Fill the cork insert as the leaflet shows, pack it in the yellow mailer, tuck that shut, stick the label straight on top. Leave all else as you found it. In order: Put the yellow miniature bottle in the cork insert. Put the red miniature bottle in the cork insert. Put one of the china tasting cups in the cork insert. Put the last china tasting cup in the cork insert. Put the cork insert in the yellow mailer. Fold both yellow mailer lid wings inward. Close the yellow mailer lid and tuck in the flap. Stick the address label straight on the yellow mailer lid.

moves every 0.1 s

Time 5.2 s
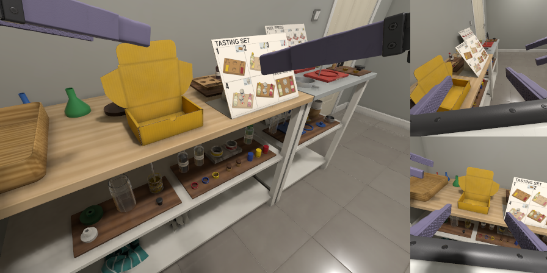C534 R532516326440536572577501564128e617553276 L469508327558527577581497441128e387552279

hold
L500486500
L500464500
L500450500
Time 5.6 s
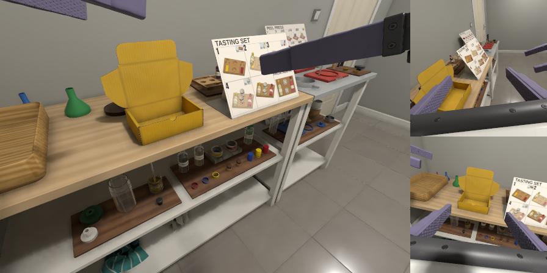C534 R532516326440536572577501564128e617553276 L469498327558527577581497441128e389546282

L501448499
L500453500
L500461500
L500475500
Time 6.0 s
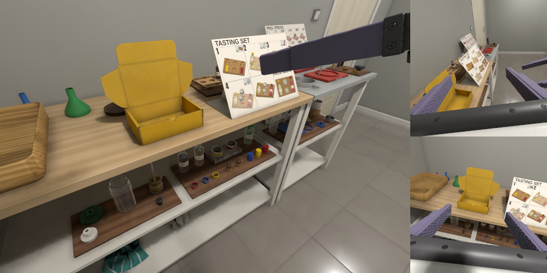C534 R532516326440536572577501564128e617553276 L469479327558527577580497441128e395528285

L500490500
hold
hold
R500497499
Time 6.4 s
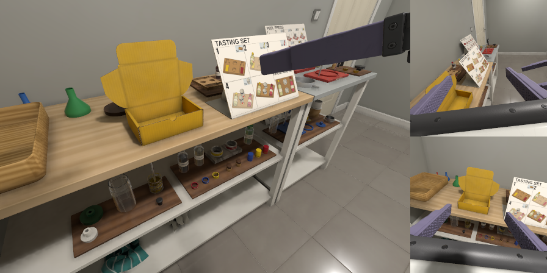C534 R532516326440536572577501564128e617553276 L469478327558527577581497441128e396526286

R501479496
R502459493
R502450491
R502450491
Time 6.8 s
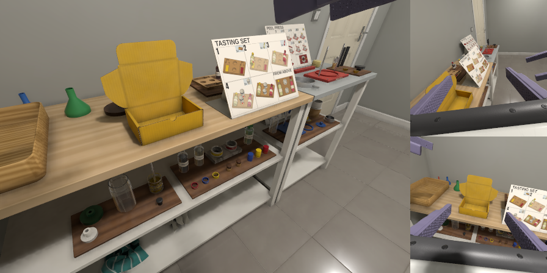C534 R533499323440536571577501564128e613541281 L469478327558527577581497441128e396526286

R502450491
R502449491
R501449491e488456498
R502450491e491456492
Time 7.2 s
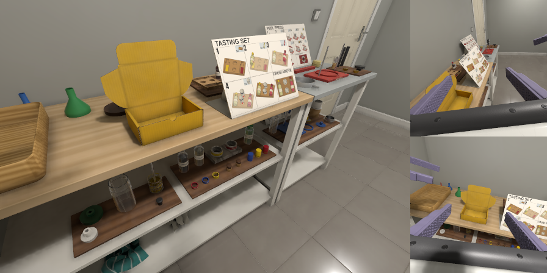C534 R534477319440536571577501564128e608521282 L469478327558527577581497441128e396526285

R503450491e490457489
R502453492e493460484
R501471495e498475487
hold
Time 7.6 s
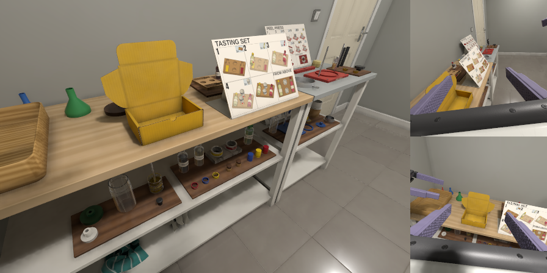C534 R535461316440536571577501564128e605505277 L469478327558527577581497441128e396526286

R500500501
hold
R500499500
R500496500 L500496500
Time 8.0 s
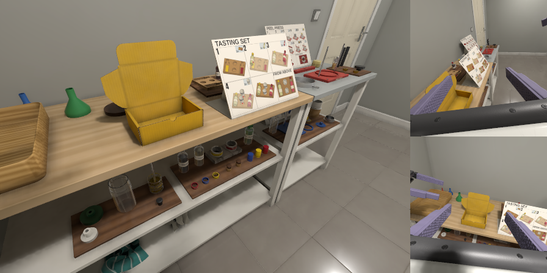C534 R535461316440536571577501564128e605505276 L469478327558527577581497441128e396526286

R500490500e500491500 L500490500e502491502
R500484500e501483500 L500483499e502484502
R500478500e501478500 L500478499e501478500
R500474500e498475499 L500475500e501475500
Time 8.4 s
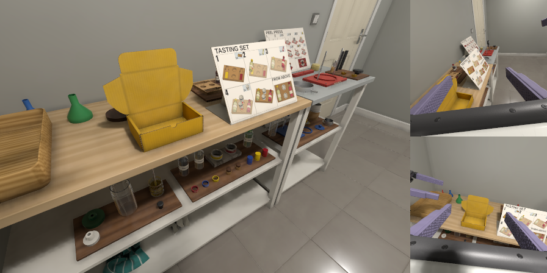C534 R535460316440536571577501564128e605506276 L469477327558527577581497441128e397527286

R500475500e498475499 L500475500e501475500
R500478500e499478500 L500478500e501478500
R500480500e500480500 L501480500e500479500
R500480500e500480500 L500480500e500480500
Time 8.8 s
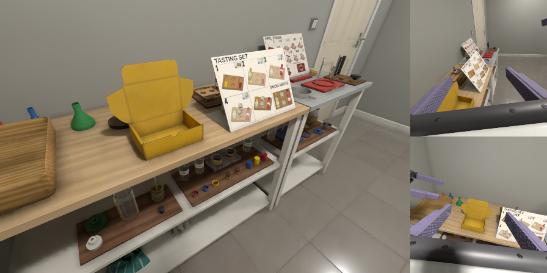C534 R535459316440536571577501564128e604505276 L469476327558527577581497441128e397526286

R500480500e501480500 L500480500e500480500
R500479500e500479500 L500479500e500479500
R500480500e500480500 L500479500e500479500
R500481500e500480500 L500480500e500480500
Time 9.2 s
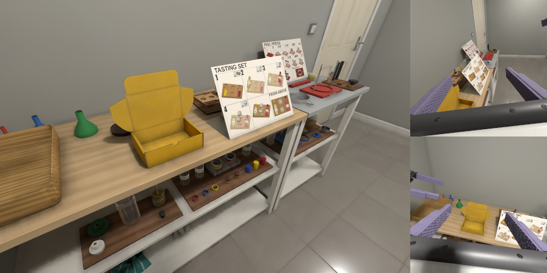C534 R535459316440536571577501564128e604505276 L469476327558527577581497441128e397526286

R500480500e500480500 L500480500e500480500
R500481500e501481500 L500481500e499481500
R500485500e503484501 L500485500e498484500
R500492500e503491501 L500492500e498491500
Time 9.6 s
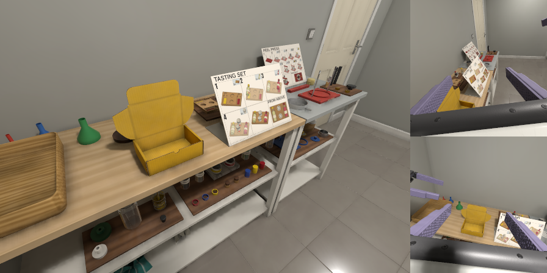C534 R535461316440536572577501564128e605506276 L469478327558527577581497441128e397527286

hold
hold
hold
hold
hold
